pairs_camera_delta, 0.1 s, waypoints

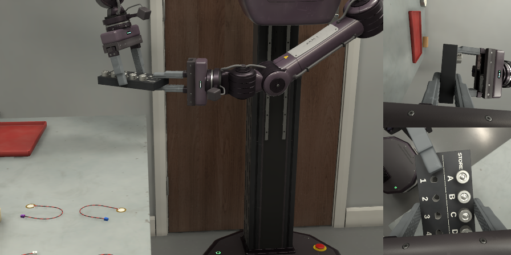R -150 -129 1492, 24 95 21, -43 30 -85, 80. L -82 -115 1479, -100 -2 9, -1 -95 -32, 20. Camera 533, -1 -95 -32

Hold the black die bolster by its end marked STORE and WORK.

R: position x=+0 y=+0 z=+0 rotation rx=+0.1 ry=+0.2 rz=+0.3 grip=+20 | L: position x=+0 y=+0 z=+1 rotation rx=+0.2 ry=-0.1 rz=-0.1 grip=-20
